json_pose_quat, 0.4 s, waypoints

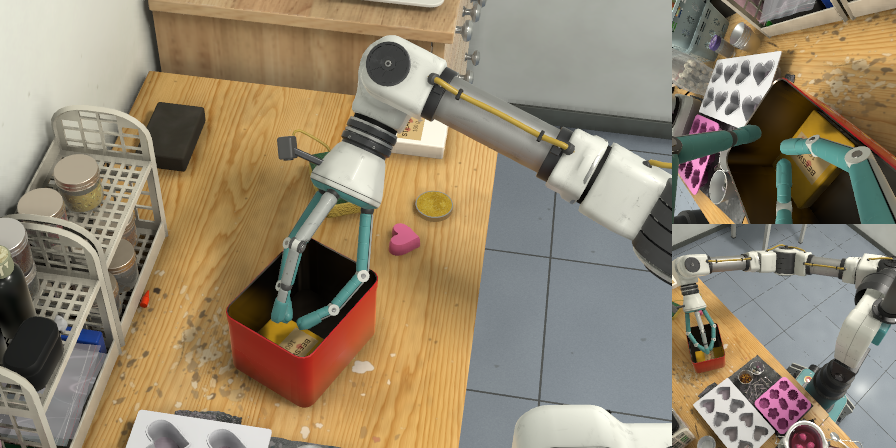R 458 289 83, -65 42 -63, 55 -31 -77, 22, tips 0 -32 200, 2 1 200, -15 9 199. Camera -333 237 1081, 68 0 -73, -1 -100 0
{"arm": {"position": [0.458, 0.289, 0.083], "rotation": [0.380, -0.784, -0.449, 0.198], "gripper": 0.022, "thumb": [0.000, -0.032, 0.200], "index": [0.002, 0.001, 0.200], "middle": [-0.015, 0.009, 0.199]}}

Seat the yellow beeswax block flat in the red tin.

{"arm": {"position": [0.459, 0.289, 0.083], "gripper": 0.012, "thumb": [0.000, -0.024, 0.199], "index": [0.003, 0.002, 0.199], "middle": [-0.008, 0.005, 0.199]}}
